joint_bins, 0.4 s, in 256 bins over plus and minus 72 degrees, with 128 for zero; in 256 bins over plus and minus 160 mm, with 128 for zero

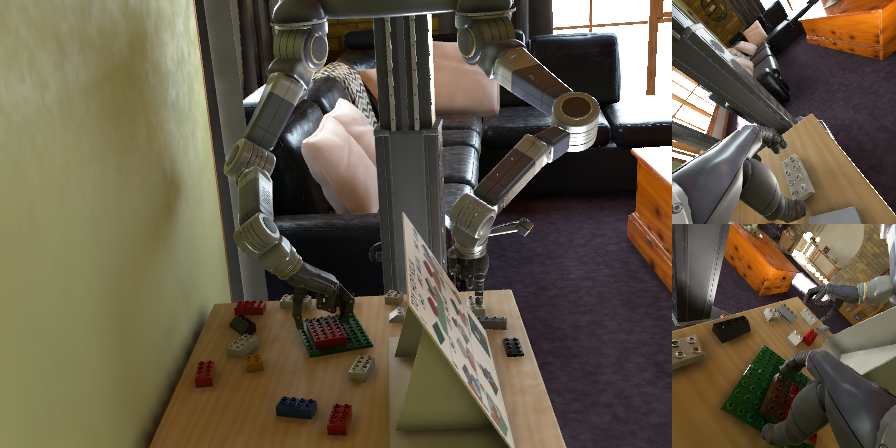R joints 23 43 -60 45 75 -83 -106, 473 -111 32, 0 0 -100, -43 91 0, 76, tips 15 1 124, 24 92 125, 7 93 125, -10 42 58, -22 41 53. L joints 39 60 -110 69 94 -89 -137, 350 194 46, -1 -1 -100, 99 16 -1, 76, tips 15 -1 124, 24 -92 125, 7 -92 125, -10 -40 66, -22 -39 60. Torso joints 649. Base. Camera 2009 310 777, -92 -22 -32, -21 97 -8

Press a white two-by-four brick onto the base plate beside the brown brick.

144 121 131 147 120 132 154 204 128 129 128 128 128 128 127 125 128 128 125 131 128 128 129 128 128 128 128 128 128 128 202 128 128 128 128 128 128 128 128 128 128 128 128 128 128 128 128 128 128 128
